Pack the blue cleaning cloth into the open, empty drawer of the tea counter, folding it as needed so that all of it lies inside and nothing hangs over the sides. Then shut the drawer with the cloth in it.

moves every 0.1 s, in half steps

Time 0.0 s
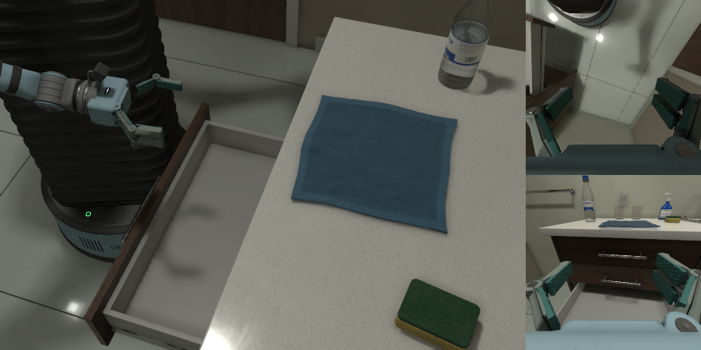C553 R457689426598507484483501401120e356644428 L491695585500600500494500600120e433656581

hold
R506496498500502500500
R514492496501504502500
R529484492499506504500
R546476487500510506500
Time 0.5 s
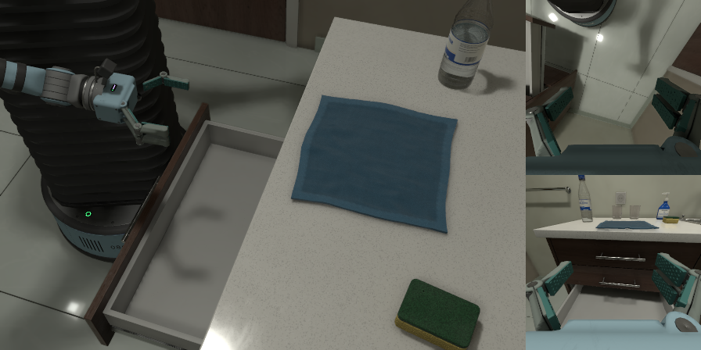C553 R460687425598509481481501402120e358644427 L490695585500600500494500600120e433656581

R563470481502516506500
R576468475502520506500
R587466470502522508500
R591464469502522508475
R587466470503522510500
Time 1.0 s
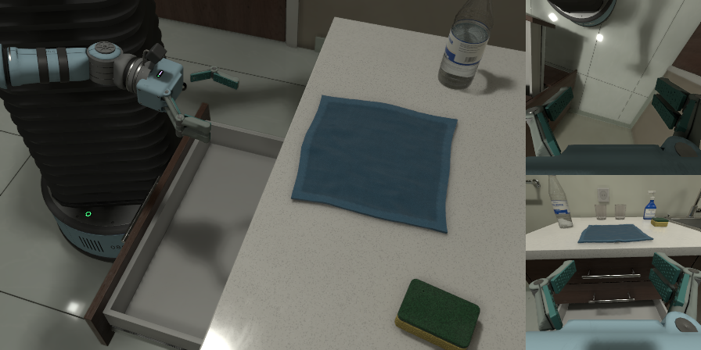C553 R484677417592515463462500407106e373650424 L491695585500600500494500600120e433656581

R589466469503522512500
R591466469506520515500
R590468471507518519500
R592472471507516525500
R593476470508516529500
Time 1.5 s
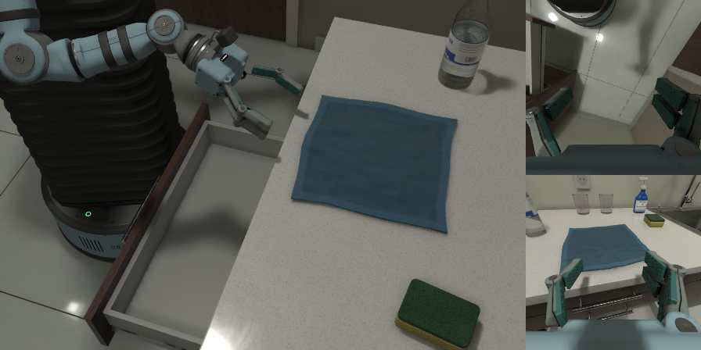C553 R508670408580532449447497415095e400657428 L491695585500600500494500600120e433656581

R592482473510514530500
R593484475510510530500
R583490479510508528500
R572494482511506524500
R553498488509506516500
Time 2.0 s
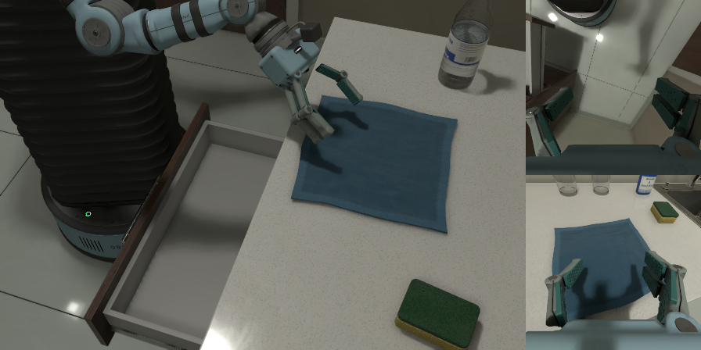C553 R531667402564555447442491419095e434650439 L491695585500600500494500600120e433656581

R533500493505504511500
R516500498
R504500501
R500500500
hold
hold
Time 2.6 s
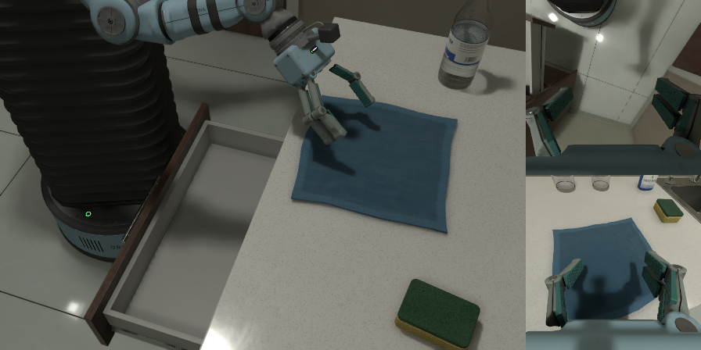C553 R534667401562558447441490420095e441646442 L491695585500600500494500600120e434656581

R503504497
R507512494
R516522489
R522532483
R523536485501500502500
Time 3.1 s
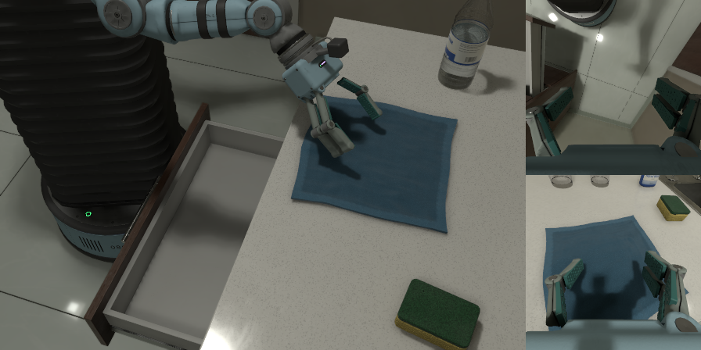C553 R538673398562559447441490420095e444644443 L491695585500600500494500600120e433656581

R514532492
R507526496
R502522499
R498516501
R498510501
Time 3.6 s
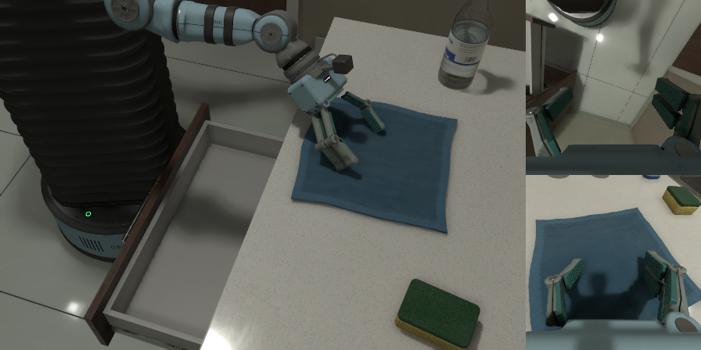C553 R540679397561559447441490420095e447641444 L491695585500600500494500600120e433656581

R500506500
hold
hold
R502504508500498500490
R504504515499498502490
R507502519497498503490
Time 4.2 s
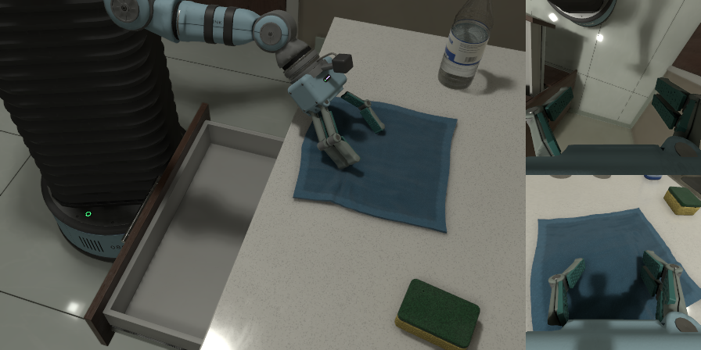C553 R540679398562558448442489419090e447641445 L490695585500600500494500600120e434656581

R509504518495496505490
R511502518495494505490
R511504516494494508490
R511504516492492508490
R511504516490490509490
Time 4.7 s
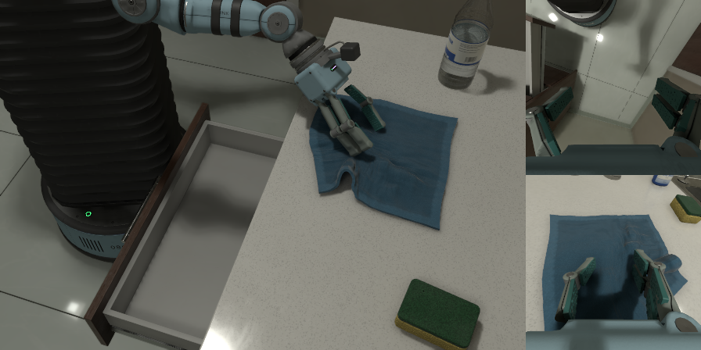C553 R542679403562558447446483418064e449641448 L490695585500600500494500600120e433656581

R512506515487486512490
R512506513485486514490
R510504514491490511490
R509502512495496505490
R506502507499500502490
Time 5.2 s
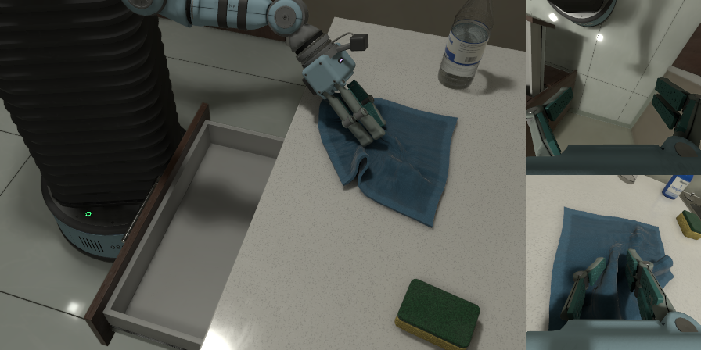C553 R546679407562558447456470415037e452638451 L490695585500600500494500600120e434656581

R502502501501500502490
R501502502500500500490
R500504500500500500490
R500504500502500501490
R500504500502500501490
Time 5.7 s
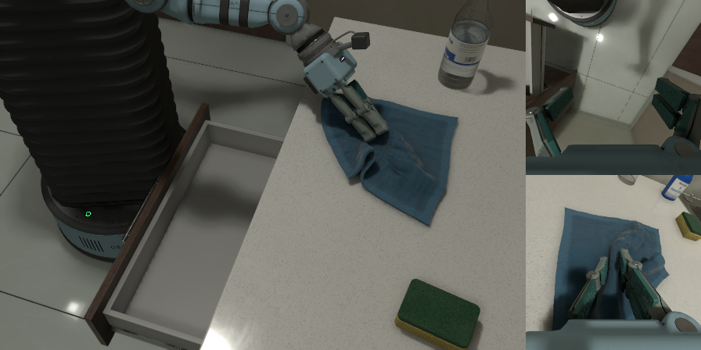C553 R546678407562558447457469415016e453637452 L490695585500600500494500600120e434656581

R501506502502500499492
R501506502502500499494
hold
R500508500
hold
hold
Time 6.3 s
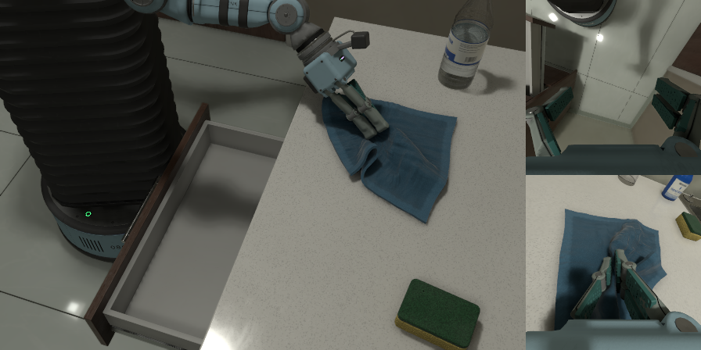C553 R546678407562558447456469415005e452638452 L490695585500600500494500600120e433656581

R500508500501500502490
hold
R501508502
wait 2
R498500501504502499500
R494488500504504499500
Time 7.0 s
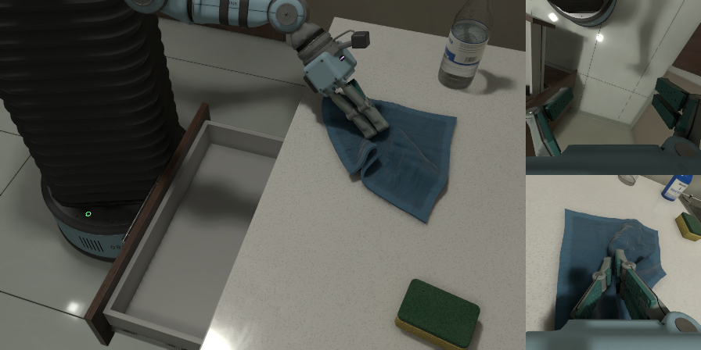C553 R546678408562558447456469415004e452638452 L490695585500600500494500600120e433656581

R487470499504506499500
R479450499503506497500
R471430500505508495500
R464420497506512492500
R457414495506512492500
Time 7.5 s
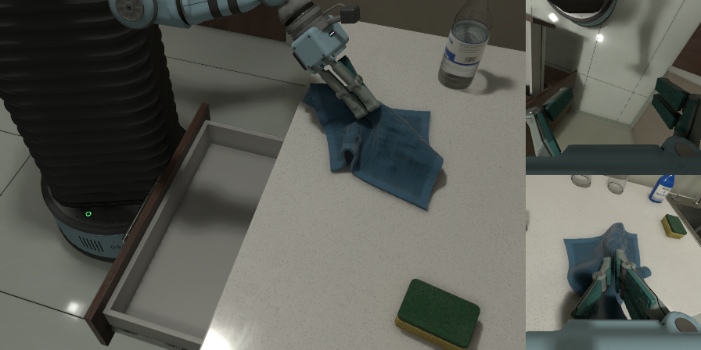C553 R539663408560558446450475417004e447643448 L491695585500600500494500600120e434656581

R450416493507512494500
R439420490507514494500
R428430487507514494500
R418442487507514494500
R410460489507514494500
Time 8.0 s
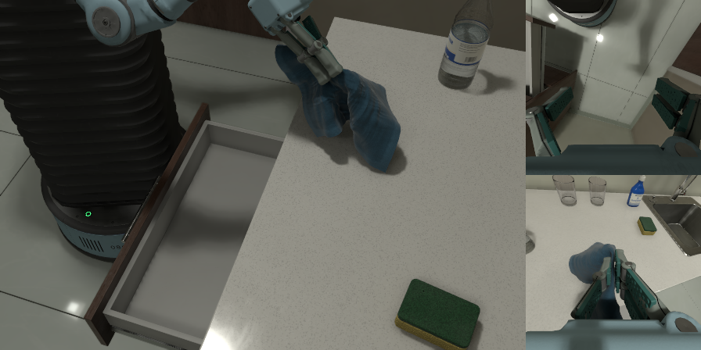C553 R522644406559557443440483422004e438645437 L491695585500600500494500600120e434656581

R401478494505512495500
R396496499505510496500
R394512506504510499500
R395522512504508499500
R400530515504508501500
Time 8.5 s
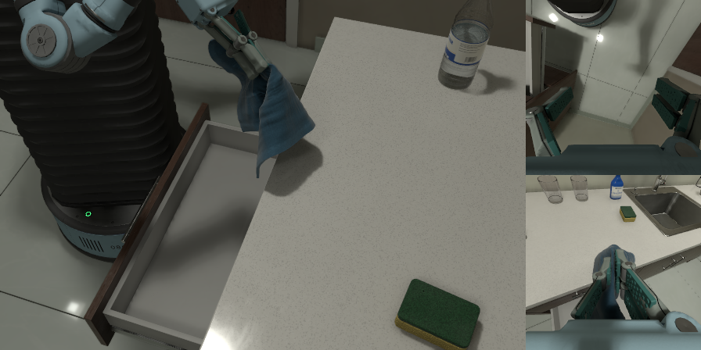C553 R495643407558555440434489426004e416642418 L491695585500600500494500600120e434656582

R407538515505508503500
R423552513505510503500
R442566510507510502500
R462584506509510502500
R476596502508510500500
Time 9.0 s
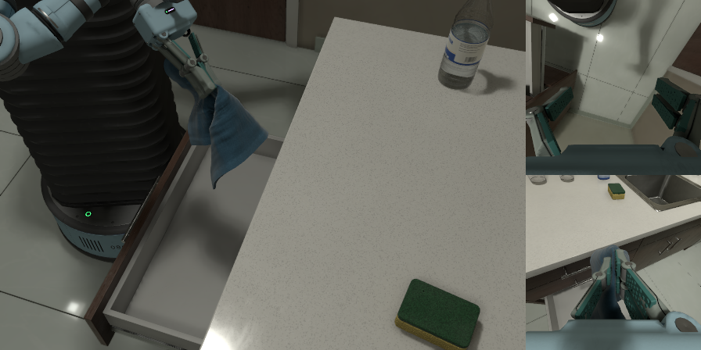C553 R476659410553558438429492430004e398639411 L490695585500600500494500600120e434656582

R486604502508510500500
R488608501508510500500
R490604503508510498500
R492600502508510498500
R494586502508508498500
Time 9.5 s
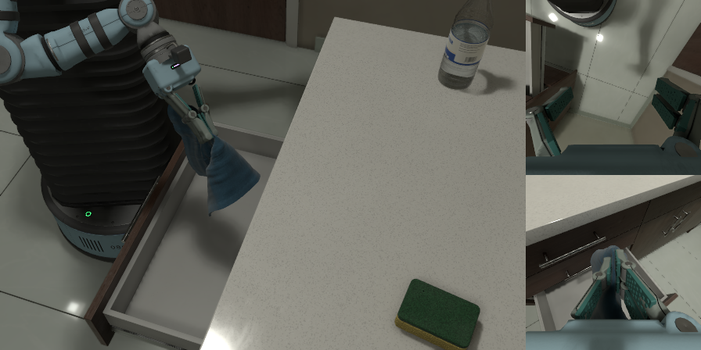C553 R474688410547562437422496437004e389657428 L491695585500600500494500600120e434656581

R494568502506506498500
R496548501504504499500
R499528502504502499500
R499514502
hold
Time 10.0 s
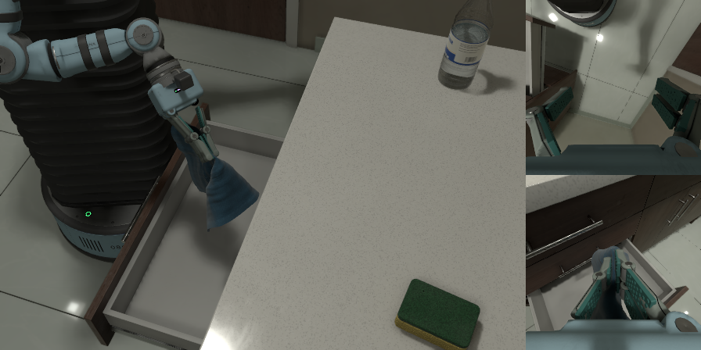C553 R473699410546564438420499440004e387662434 L491695585500600500494500600120e433656581

hold
hold
hold
hold
hold
